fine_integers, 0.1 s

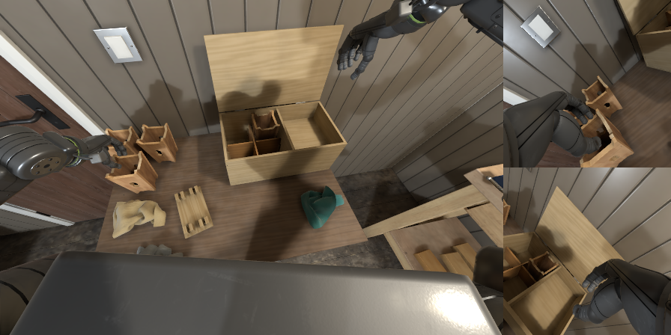R 543 -205 402, 0 0 -100, 92 40 0, 30, tips 13 18 104, 17 61 105, 4 61 105, -11 61 102, -23 63 92. L 382 399 217, 6 0 -100, -98 -21 -6, 29, tips 13 -18 104, 20 -60 105, 5 -61 105, -8 -34 56, -18 -33 50. Base. Head 3 57. Camera 122 4 612, 54 3 -84, 5 -100 0
54275,-20455,40207,17232,26263,43,3045,1262,1790,10448,1735,6075,10496,370,6116,10520,-1089,6124,10239,-2338,6314,9159,38218,39908,21728,-24114,19513,-701,2942,1286,-1841,10422,2032,-6020,10507,516,-6067,10530,-848,-3397,5560,-1809,-3295,4992,0,0,0,513,10017

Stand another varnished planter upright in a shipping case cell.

54297,-20463,40212,17237,26266,32,3023,1260,1818,10444,1732,6080,10494,372,6121,10516,-1084,6081,10233,-2428,6346,9177,37171,42716,19480,-24239,19413,-558,2945,1302,-1832,10420,2036,-6025,10505,513,-6074,10527,-855,-3398,5509,-1801,-3302,4963,-20,7,0,513,10014
